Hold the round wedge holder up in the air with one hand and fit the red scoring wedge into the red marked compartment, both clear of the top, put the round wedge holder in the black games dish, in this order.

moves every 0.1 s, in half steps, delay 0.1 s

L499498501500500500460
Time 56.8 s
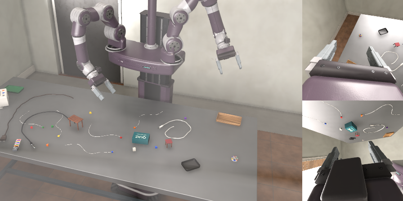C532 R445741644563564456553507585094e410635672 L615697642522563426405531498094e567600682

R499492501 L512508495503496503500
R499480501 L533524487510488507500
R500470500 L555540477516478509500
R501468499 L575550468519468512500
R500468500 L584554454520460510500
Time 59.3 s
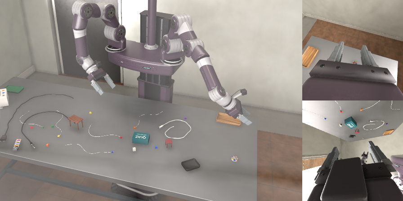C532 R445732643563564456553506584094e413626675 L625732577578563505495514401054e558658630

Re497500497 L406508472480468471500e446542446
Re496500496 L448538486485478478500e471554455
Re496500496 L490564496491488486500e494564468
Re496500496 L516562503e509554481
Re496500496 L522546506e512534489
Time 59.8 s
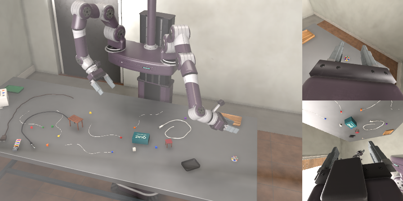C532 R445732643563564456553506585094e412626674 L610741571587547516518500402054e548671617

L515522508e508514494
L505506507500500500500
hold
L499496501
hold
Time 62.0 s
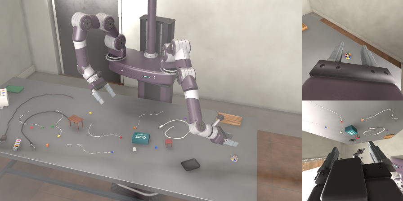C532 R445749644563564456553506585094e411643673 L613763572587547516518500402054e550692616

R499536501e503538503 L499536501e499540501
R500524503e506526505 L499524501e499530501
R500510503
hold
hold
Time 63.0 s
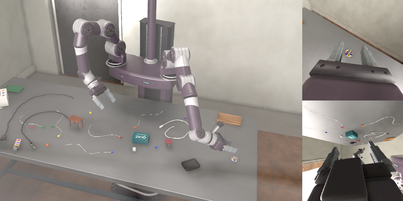C532 R445757644563564456553506585094e412651674 L614773573587547516518500402054e551701616

L528558511
L516550509
L504536504
L500520503
hold
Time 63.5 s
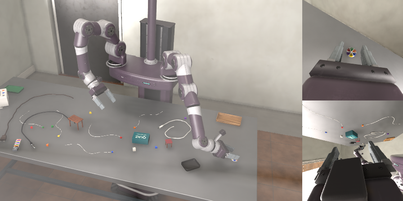C532 R445757644563564456553506585094e412651674 L619787574587547518520500402054e554713614

hold
hold
L501498501
L506498503
L506500503500498500500
L503504503
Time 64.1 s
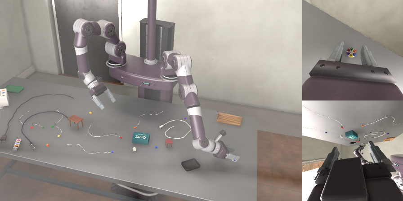C532 R445757644563564456553506585094e412651674 L620787575587547518520500402054e555714614

L500508503
L500508503
L500508503e503504494
Re499500499 L499510501e501502493
L499508501
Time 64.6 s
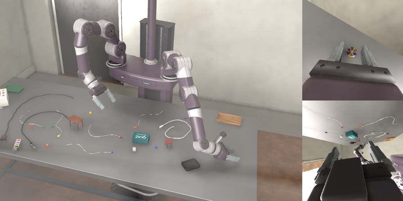C532 R445757644563564456553506585094e412651674 L620790575587547518521500402054e555716614

L499508501
L500508503
L500502500
L499502501499500501500
L497502503
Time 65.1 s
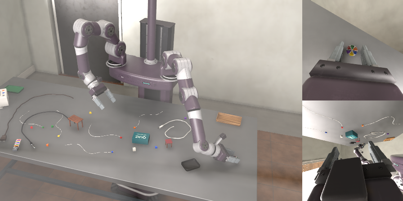C532 R445757644563564456553506585094e412651674 L620792574586547518521500402054e555718613

L500502503
L500504503
L500498503
hold
hold
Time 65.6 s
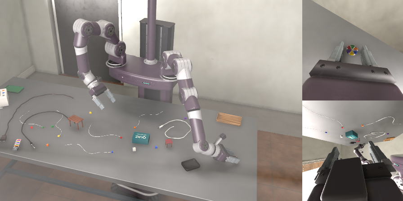C532 R445757644563564456553506585094e412651674 L620792575586547518521500402054e555718613

hold
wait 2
L500498503500500500460
L500498503500500500460
L499498501500500500460
L499498501499500499490
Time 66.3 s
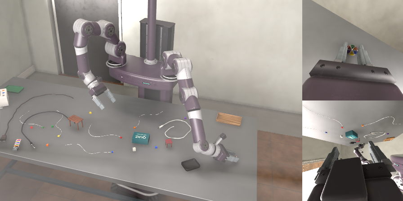C532 R445757644563564456553506585094e412651674 L620792575586547518521500402033e555718613

L499496501499500499490
L500496503500500500490
hold
hold
L499498501
hold
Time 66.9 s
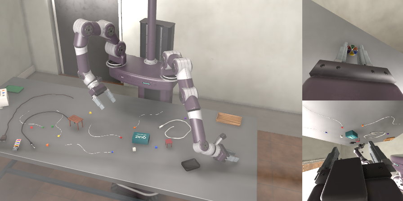C532 R445757644563564456553506585094e412651674 L620792575586547518521500402033e555718613

hold
R486500495502496507460 L500468503
R468504488505492512460 L499438504
R455506481507490517460 L497414503
R446508476507488519470 L493402505500502500500
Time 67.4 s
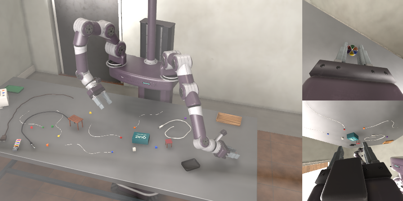C532 R441757641560569460549507587052e413650674 L620784575586547518520500402033e555711613

R439508472507484525500 L475402504500514497500
R430508467509482529500 L452412503503528494500
R426508466510482531500 L429442501504542490500
R424508464510484531500 L412474499504554490500
R426508463510484531500 L404490499504558490500
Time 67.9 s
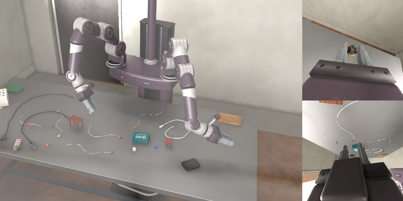C532 R423760633547585474533510594032e413648671 L608764574590543495494500400033e548687620

R426506463510482531500 L402494501504558490500
R426506463510482531500e501508487 L402496501501560490500e463470532
R423508463510482531500e501524474 L399498498501562490500e468468514
R424508464510482531500e499516486 L399496498502560491500e472472507
R426508463510482533500e502514489 L395496500504560490500e475478501
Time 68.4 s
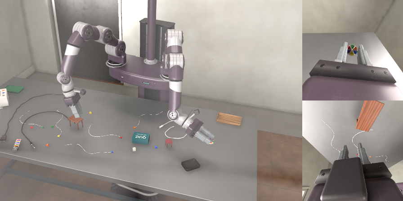C532 R403762622525596489515507599032e413652665 L582762573578536448443505418033e537678631

R427510464510482531500 L394496501501562490500
R433512467510484528500 L394496501501562490500
R445520475508488524500 L391496504501562490500
R464528484504490517500 L393496506501562490500
R483532492502494510500 L391496507501564490500
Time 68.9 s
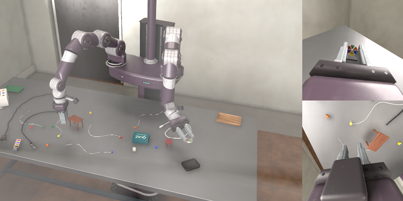C532 R385766613503600499500501600032e412662658 L554761574542532415409514460033e531675635

R496528499 L391496507501564490500
R503518503 L390496511501564490500
R502506504 L390494511501562490500
L390496514502562491500
L392496516504564490500
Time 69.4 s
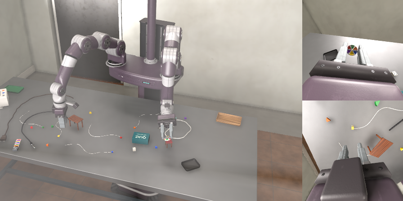C532 R384771612500600500498500600032e412667656 L525760575494532405404523514033e530674638

L392496516502564489500
R501498501 L392496518501564490500
L392496521502564491500
L395496521504564490500
L402496522501560490500
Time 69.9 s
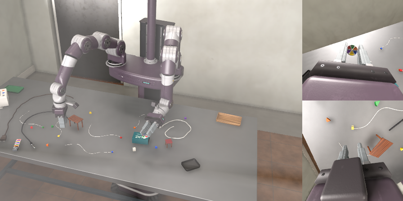C532 R384771612500600500498500600032e412667656 L496760579447537423429530564033e529671637

L412498523501554490500
L430496518501544493500
L451496513501532496500
L474498508501518499500
hold
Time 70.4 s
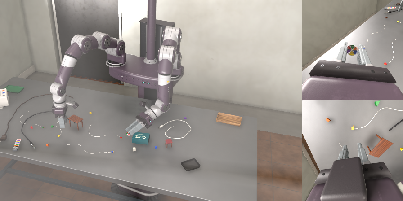C532 R384771612500600500498500600032e412667656 L477760583424541449460533586033e526669633

L500498503500502500500
hold
hold
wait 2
B500497500
B500487500
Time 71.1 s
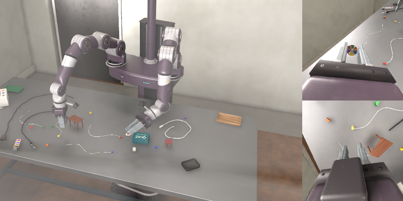C532 R384771612500600500498500600032e412667656 L476760583424542451462532587033e526669632

B501474500
B502461500
B502451500
B502443501
B502439501
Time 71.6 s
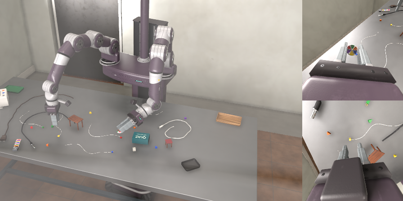C532 R370771619500600500498500600032e397667662 L462760589423542451462532587033e511669638

B502438500
B502441500
B502447500
B501457500
B501469500
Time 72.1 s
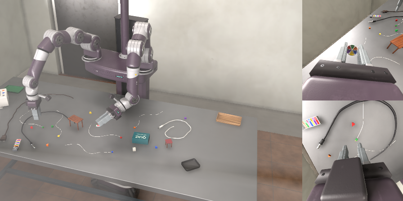C532 R340771631500600500498500600032e368667674 L433760602424542451462533586033e482669650

B500482500
hold
hold
hold
hold
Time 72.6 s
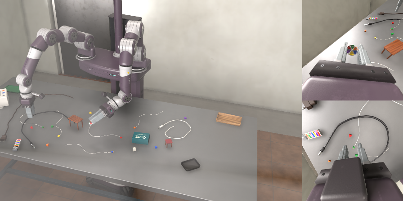C532 R333771634500600500498500600032e360667678 L425760605424541451462532587033e475669654

hold
hold
hold
hold
R499524499500504500500
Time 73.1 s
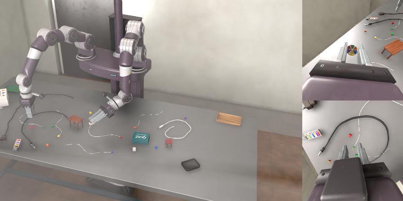C532 R332771634500600500498500600032e360667678 L425760605424542451462532587033e474669654

R496552496500510500500
R494570495500512500500
R494574495499510501500
R497564497
R500544500
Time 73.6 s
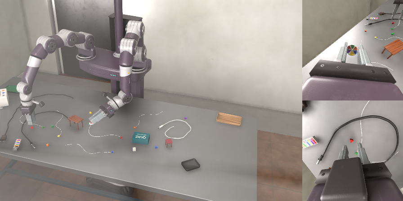C532 R331785633500600501505499600032e358679675 L425760605424542451462532587033e474669654

R501522501
hold
hold
R500498503
R501502501500498500500
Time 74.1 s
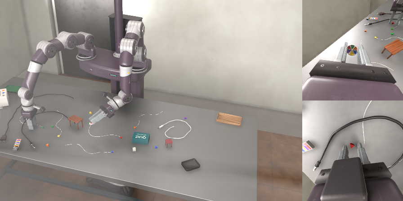C532 R331791633499600500506500600032e358684674 L425760605424542451462532587033e475669654

R501504501500494500500
R501504501
R501504501
R501504501
R501504501
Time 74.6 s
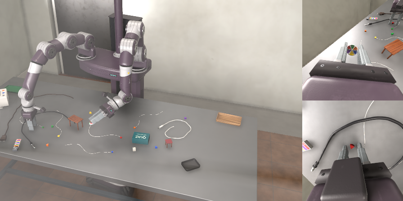C532 R331793633499600500503500600032e358685674 L425760605424542451462532587033e475669654

R503504503
R502504504
R501498501
hold
hold
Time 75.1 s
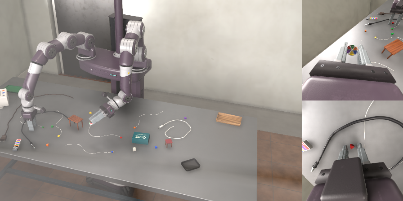C532 R331793633500600500503500600032e358685673 L425760605424542451462532587033e474669654

hold
R500498503
hold
R502496504
R503490503499502499500
R503486503
hold
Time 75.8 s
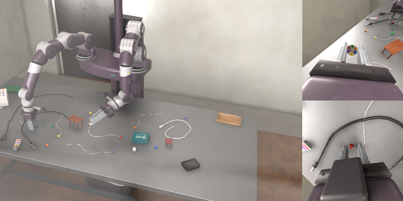C532 R332792633500600500504500600032e358684674 L425760605424542451462532587033e475669654

hold
hold
hold
R501498501500500500494
hold
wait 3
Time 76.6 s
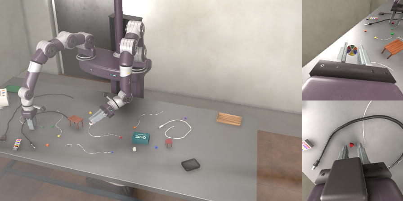C532 R332791633500600500504500600032e358684674 L425760605424542451462532587033e475669654

R500498503500500500494
hold
R501498501500500500494
hold
R501498501500500500495
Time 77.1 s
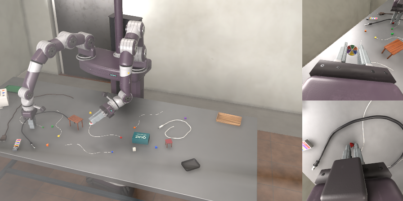C532 R332791633500600500504500600014e358684674 L425760605424542451462532587033e475669654

hold
R500498503500500500497
hold
hold
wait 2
R500498500500500500510
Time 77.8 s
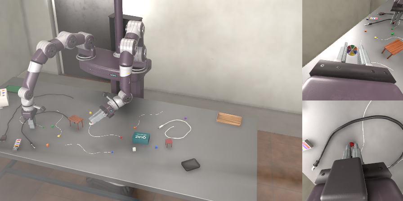C532 R332791633500600500504500600011e357684674 L425760605424542451462532587033e475669654

R500498500500500500508
hold
hold
hold
R497498503
R495498503
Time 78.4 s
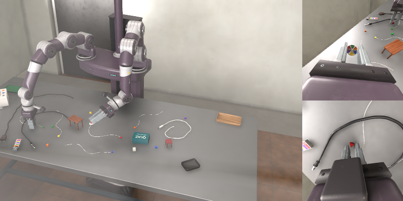C532 R332791633500600500504500600019e357684674 L425760605424542451462532587033e475669654

hold
hold
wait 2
R501498501500500500494
hold
R501498501500500500495
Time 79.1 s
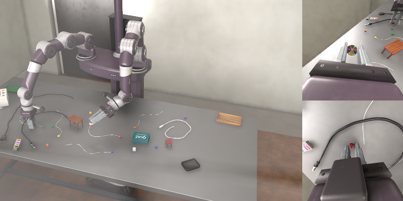C532 R331791633500600500504500600013e357684674 L425760605424542451462532587033e475669654

hold
R501500501500500500497
hold
hold
R500504503
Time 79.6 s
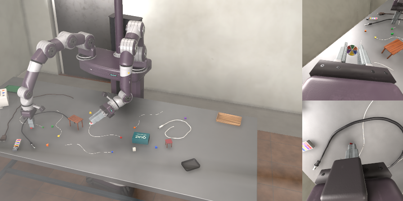C532 R331790633500600500504500600000e357684674 L425760605424542451462532587033e474669654

hold
hold
R500498500
hold
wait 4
R500494503
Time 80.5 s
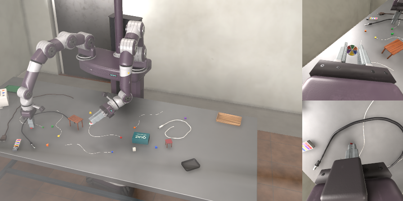C532 R331790633500600500504500600000e357684674 L425760605424542451462532587033e474669654

R500490503
hold
R501496501
hold
hold
R501498501500500500530
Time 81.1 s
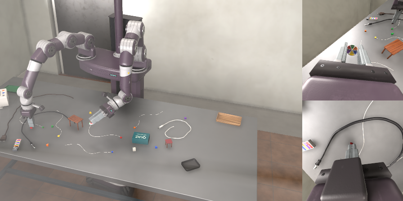C532 R331789633500600500504500600000e357683674 L425760605424542451462532587033e475669654

hold
hold
hold
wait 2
R501502501499508501500
R504508501499516501500
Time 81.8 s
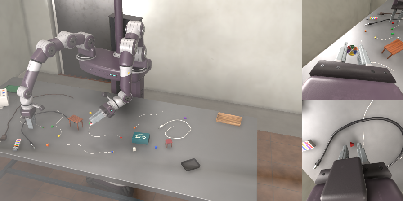C532 R331789633500600500504500600030e357683674 L425760605424542451462532587033e475669654

R504508501500518500500
R503506500500514500500
hold
R501500501500502500500
hold
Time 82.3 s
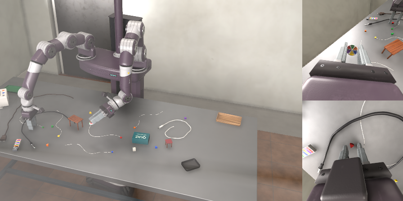C532 R331791632500600500516500599030e358684674 L425760605424542451462532587033e475669654

hold
R500498503500500500496
hold
R501498501500500500496
hold
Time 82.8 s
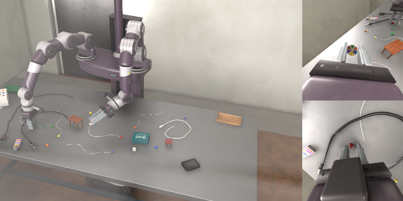C532 R331792633500600500516500599021e357684674 L425760605424542451462532587033e475669654

R501498501499500501496
hold
R500498503500500500496
hold
R501498501500500500496
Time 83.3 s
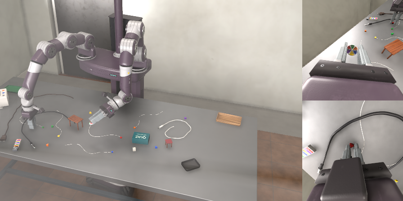C532 R331792633500600500516500599014e358684674 L425760605424542451462532587033e475669654

hold
R501498501500500500497
hold
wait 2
R500470503
R500442503
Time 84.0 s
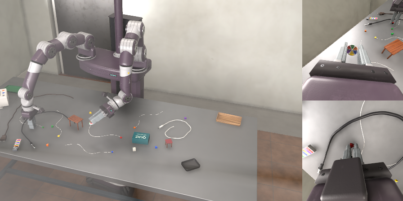C532 R332791633500600500516500599011e358684674 L425760605424542451462532587033e475669654

R501420501
R503410500500498500500
R515406495499488501500
R531410490497476503500
R549434482495462503500
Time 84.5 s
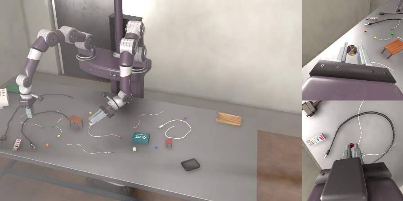C532 R333769632499600498511502599011e361668677 L425760605424542451462532587033e475669654

R564462474493450505500
R572480471493444505500
R572484471493444505500
R571484472492442506500
R571486472492442506500
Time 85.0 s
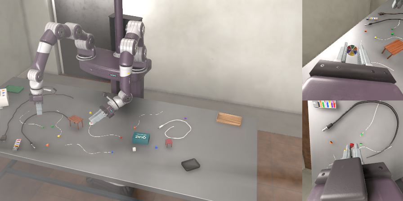C532 R351760624496599490464507593011e372657678 L425760605424542451462532587033e474669654

R571486472490444505500
R571486472492446503500
R572484471493444505500
R572486471492442506500
R572486474490444505500
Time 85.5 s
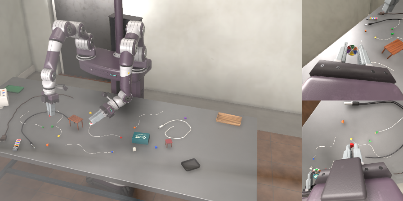C532 R370757616498598481421510560011e382654677 L425760605424542451462532587033e474669654

R572486474490444505500
R574486472490444505500
R571486472490444505500
R571486472493444505500
R572486474493444505500
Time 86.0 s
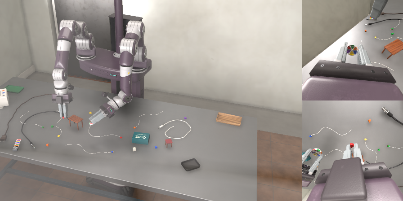C532 R390754608504596474401507511011e392653676 L425760605424542451462532587033e474669654

R574486475490444505500
R572488476490446505500
R571496483492456503500
R570504491495464503500
R557510500496480502500
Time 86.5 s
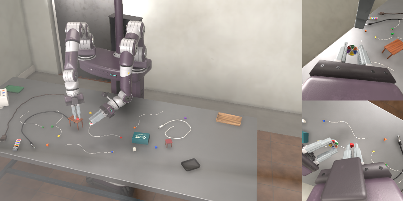C532 R409752602512595471406501465011e400655674 L425760605424542451462532587033e474669654

R540514506
R520510507
hold
hold
hold
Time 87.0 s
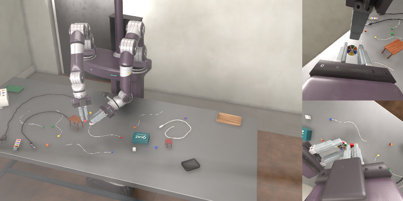C532 R417754602513595471409501459011e405657673 L425760605424542451462532587033e474669654

hold
R510504504
R520510505501498499500
R527508508
R528502511
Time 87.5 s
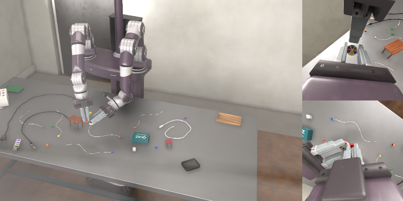C532 R420756603514595472409501459011e406657673 L425760605424542451462532587033e474669654

R523502513
R519504509
hold
R503498503
hold
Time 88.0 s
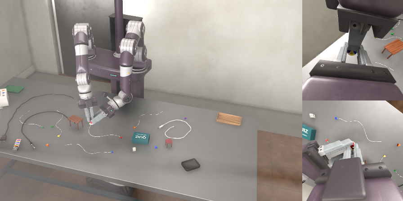C532 R425757604514595472409501459011e409658673 L425760605424542451462532587033e474669654

hold
R499498501
R499500501
R497502500
R499502501
R499502501
R499504501
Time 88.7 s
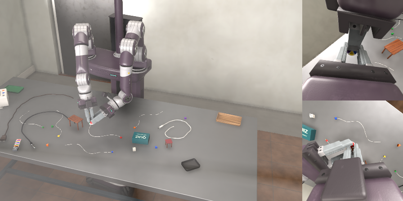C532 R425758604514595472409502459011e409658673 L425760605424542451462532587033e474669654

R500504500
R500504500
hold
R499500501
hold
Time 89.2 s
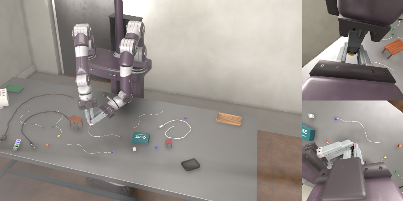C532 R425759603514595472409502459011e409659672 L425760605424542451462532587033e474669654

hold
R500500503499500501505
hold
hold
hold
